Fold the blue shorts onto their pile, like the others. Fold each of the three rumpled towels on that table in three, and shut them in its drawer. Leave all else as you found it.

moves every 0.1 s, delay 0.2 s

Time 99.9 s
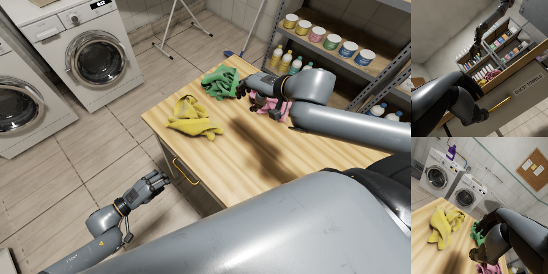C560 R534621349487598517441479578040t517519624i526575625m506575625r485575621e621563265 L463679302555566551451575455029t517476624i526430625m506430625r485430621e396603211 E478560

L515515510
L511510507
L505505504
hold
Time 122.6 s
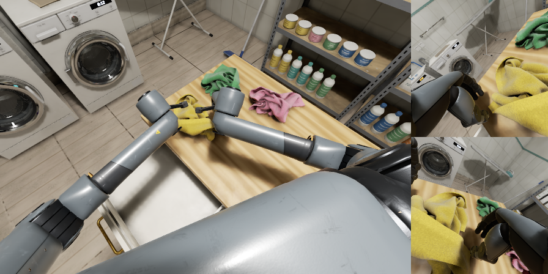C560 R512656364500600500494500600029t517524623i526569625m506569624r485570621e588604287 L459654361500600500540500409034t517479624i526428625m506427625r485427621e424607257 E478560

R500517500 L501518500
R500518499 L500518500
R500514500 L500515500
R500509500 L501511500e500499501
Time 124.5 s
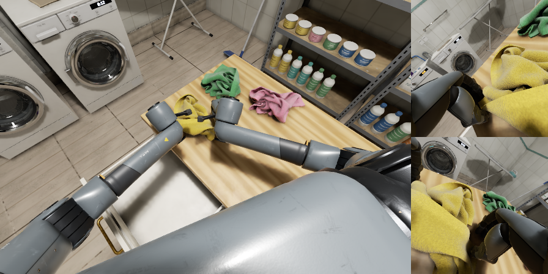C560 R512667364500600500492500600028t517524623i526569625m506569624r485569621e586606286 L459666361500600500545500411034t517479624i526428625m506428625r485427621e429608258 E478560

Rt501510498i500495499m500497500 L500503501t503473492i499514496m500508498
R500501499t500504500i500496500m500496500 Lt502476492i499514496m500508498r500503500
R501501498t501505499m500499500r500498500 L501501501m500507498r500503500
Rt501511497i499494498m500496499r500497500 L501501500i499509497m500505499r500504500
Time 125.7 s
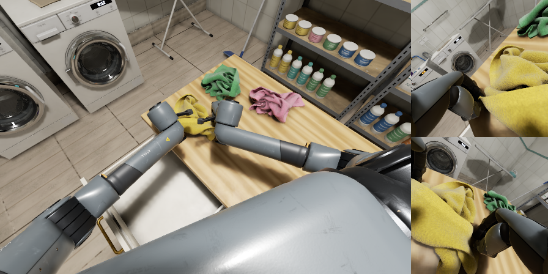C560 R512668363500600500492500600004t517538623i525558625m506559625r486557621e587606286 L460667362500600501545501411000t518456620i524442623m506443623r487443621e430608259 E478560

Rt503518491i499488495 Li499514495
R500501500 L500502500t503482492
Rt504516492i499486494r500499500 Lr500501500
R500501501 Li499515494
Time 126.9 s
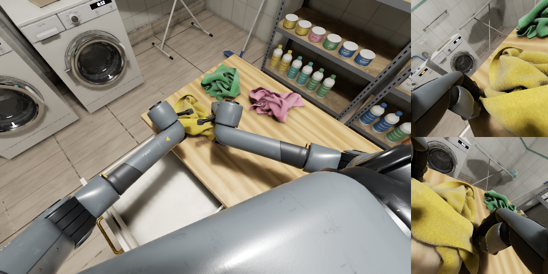C560 R512668362500600500492500600000t516549619i524555624m506553623r487551621e587606285 L461666362500600500545500411000t517456620i524443624m506444623r487447621e430608259 E478560

R500474500500499500500 L499474500
R500477500t501494504i500498501m500498501r500497500 L499478499m500506498
R500489500t501493504i500497500r500501500 L499488500t503480491
R500498500t501493503i500498500m500501501r500501500 L499498500499500500500r500501500
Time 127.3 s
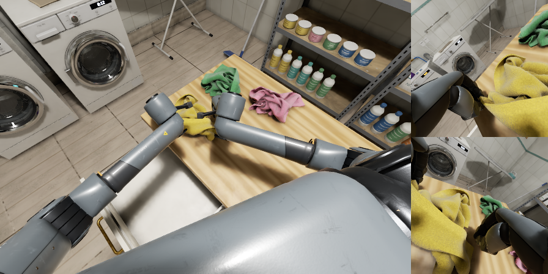C560 R512658362500600500491500600000t516549620i524555624m506553623r487551621e589604286 L460657362500600500545500411000t517456620i524444624m506445623r487447621e428607259 E478560

R499500500t502508497i499491497m500497499 Li499516493
Rm500497498 Lt503479490m500506497
R500500500t501502500i500497499m500499500 L501500500r500501500
Rt501501500
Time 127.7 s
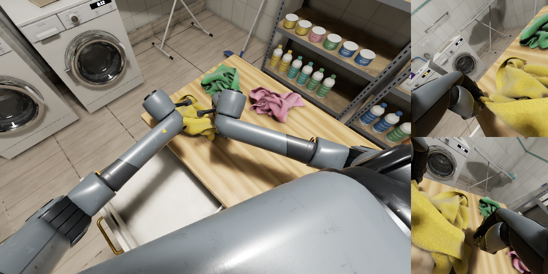C560 R512657362500600500491500600000t517544623i524554625m506553624r487551621e589604286 L460655361500600499545499411000t517456621i524443624m506445623r487448621e427607259 E478560

R500500500t501500500i500498499 L500500500i499517493
Rt500501499m500499499
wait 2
R499500499t500499500i500500499m500501500r500502500
R499500499500501500500t500495500i500502500m500503500r500504500
R499500500t500490501i501507500m500508500r499508500
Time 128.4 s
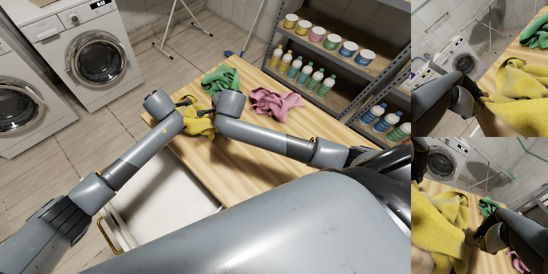C560 R512657362500600500491500600000t516543623i524554625m506552624r487551621e589604286 L460655362500600499545500411000t517456621i524444624m506445623r487449621e428607259 E478560

R499500500500501500500t501494501i500503500m500505500r500505500
R499500500t500491501i501507500m500508501r499509500
R499500499500501500500t500496500i500503500m500503500r500504500
Rt500492500i501507500m500507500r499507500
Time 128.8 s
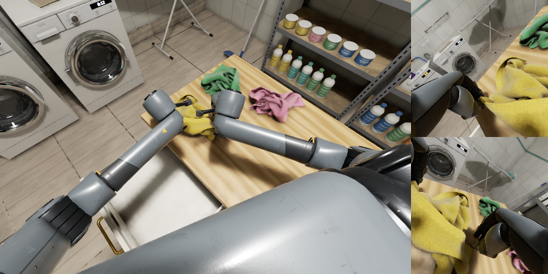C560 R512657362500600500492500600006t516536623i525559624m506558624r486558621e589604286 L460655362500600499545500411000t517456621i524444624m506445623r487449621e427607259 E478560

R499500500500501500500t500498500i500502500m500502500r500502500
Rt500493500i501507500m500507500r499507500
R499500500500501500500t500497500i500503500m500503500r500503500
Rt500493500i501507500m500507500r499507500
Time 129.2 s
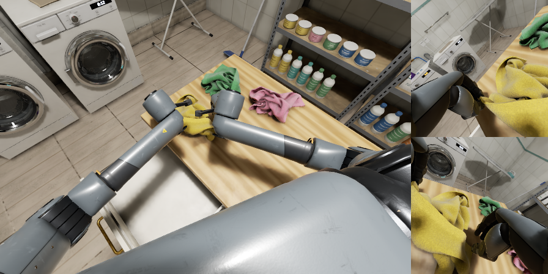C560 R511657362500600500493500600018t517529623i525564624m506564624r486564621e588605286 L460655362500600499545500411000t517456621i524444624m506445623r487449621e427607259 E478560

Rt500498500i500502500m500502500r500502500
R500501500500501500500t500495500i500505500m500505500r500505500
R500504500
R499510499
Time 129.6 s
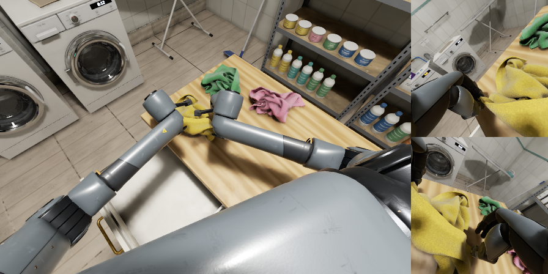C560 R511657362500600500494500600029t517524623i526570624m506570624r485570621e588605286 L460655362500600499545500411000t517456621i524444624m506445623r487449621e427607259 E478560

R499516499
R500520500
R501520500
R500515499
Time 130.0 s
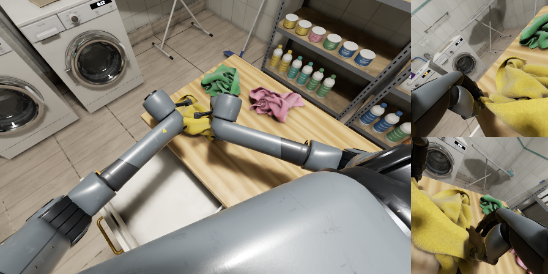C560 R511660362500600499495501600035t516521623i526573624m506573624r485573621e586606286 L460655362500600499545500411000t517456621i524444624m506445623r487449621e427607259 E478560

R500509500
R500505500
hold
Rt501499500
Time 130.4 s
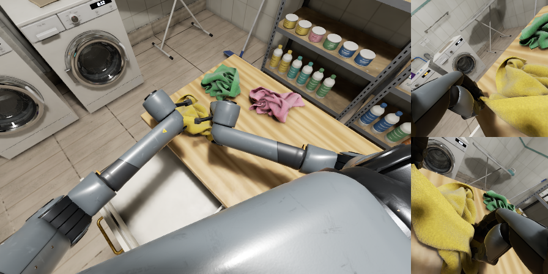C560 R511667362500600499495501600035t516521623i526573624m506573624r485573621e585607284 L460655362500600499545500411000t517456621i524444624m506445623r487449621e427607259 E478560

hold
hold
hold
R500502500
hold
R500502499
R500503499t501500501
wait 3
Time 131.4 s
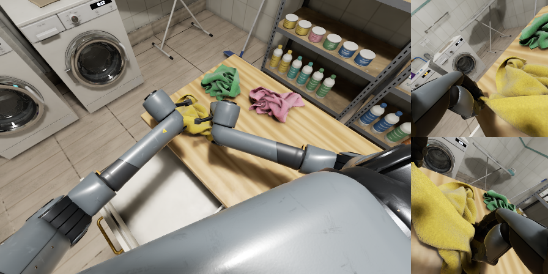C560 R511668362500600499495501600036t517521624i526573624m506573624r485573621e585608285 L460655362500600499545500411000t517456621i524444624m506445623r487449621e427607259 E478560

Rt501499500
Rt501502500i500498500m500498500r500498500
Rt500504499i500499500m500499500r500495500
Rt501509499i500497500m500498500
Rt500502499i500500501m500500501
Rt501506499i500497500m500498500r500497500
Rt500500501i500498500m500498500r500499500
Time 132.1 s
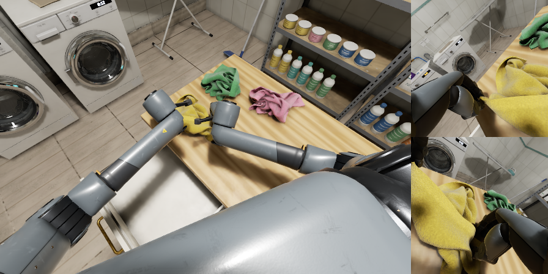C560 R511668362500600499495501600030t517525623i526571624m506571624r485569621e585608285 L460655362500600499545500411000t517456621i524444624m506445623r487449621e427607259 E478560

R501503499t500503500i500496499r500497500
Rt501510498i499493499m500497499r500497500
Rt500502500i500497500m500496500r500499500
Rt500504500i500499500m500499500r500498500
R500502500t501509498i500496499m500497499r500498500
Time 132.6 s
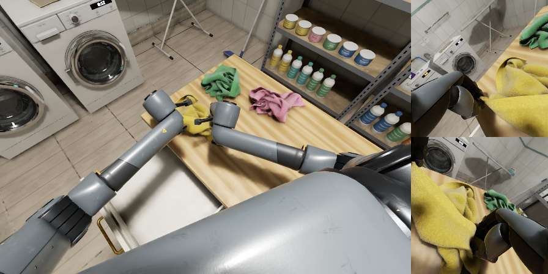C560 R511668362500600499495501600021t517530622i525565624m506568624r486565621e585608285 L460655362500600499545500411000t517456621i524444624m506445623r487449621e428607259 E478560

Rt502516495i499491497m500495498r500497500
Rt502518494i499490497m500494498r500497500
R500502500t501514495i499491498m500495499r500497500
R500502499t501509497m500497500
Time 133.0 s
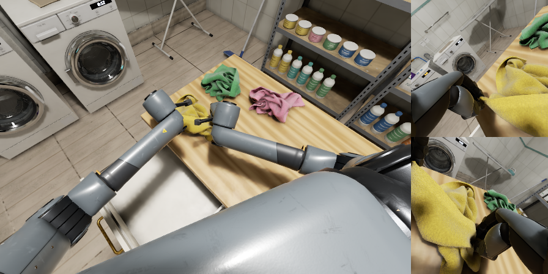C560 R511669361500600499495501600006t518540620i525560623m506564623r486563621e585608284 L460655362500600499545500411000t517456621i524444624m506445623r487449621e428607259 E478560

Rt501507498i500494499m500498500r500498500
Rt501505499r500498500
R500503500t501502500i500496499m500499500r500497500
Rt500498501i500497500m500499501
R501503499500500500500t500496502i500499500m500500501r500498500
